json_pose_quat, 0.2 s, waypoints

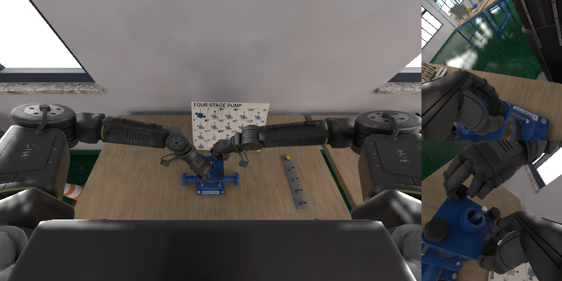R 394 -42 1027, -1 -2 -100, 29 96 -2, 26, tips 14 20 105, 20 58 105, 5 60 105, -8 36 47, -18 35 43. L 317 43 1027, 1 1 -100, 55 84 2, 26, tips 11 -20 104, 21 -59 105, 6 -59 106, -8 -36 47, -18 -35 43. Base. Head 0 57. Camera 124 0 1590, 54 0 -84, 0 -100 0
{"right": {"position": [0.394, -0.042, 1.027], "rotation": [0.002, -0.145, -0.989, 0.009], "gripper": 0.026, "thumb": [0.014, 0.020, 0.105], "index": [0.020, 0.058, 0.105], "middle": [0.005, 0.060, 0.105], "ring": [-0.008, 0.036, 0.047], "little": [-0.018, 0.035, 0.043]}, "left": {"position": [0.317, 0.043, 1.027], "rotation": [0.001, 0.284, 0.959, 0.008], "gripper": 0.026, "thumb": [0.011, -0.020, 0.104], "index": [0.021, -0.059, 0.105], "middle": [0.006, -0.059, 0.106], "ring": [-0.008, -0.036, 0.047], "little": [-0.018, -0.035, 0.043]}, "base": [0.000, 0.000, 0.000], "head": [0.000, 0.999]}

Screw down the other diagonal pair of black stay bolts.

{"right": {"position": [0.401, -0.043, 1.029], "rotation": [-0.003, 0.257, -0.967, 0.001], "gripper": 0.033, "thumb": [0.013, 0.017, 0.105], "index": [0.020, 0.062, 0.105], "middle": [0.005, 0.062, 0.105], "ring": [-0.008, 0.035, 0.051], "little": [-0.018, 0.034, 0.046]}, "left": {"position": [0.314, 0.044, 1.029], "rotation": [0.001, -0.123, 0.992, 0.004], "gripper": 0.035, "thumb": [0.012, -0.016, 0.104], "index": [0.021, -0.063, 0.105], "middle": [0.005, -0.063, 0.105], "ring": [-0.008, -0.034, 0.052], "little": [-0.018, -0.034, 0.048]}, "base": [0.001, 0.000, 0.000]}
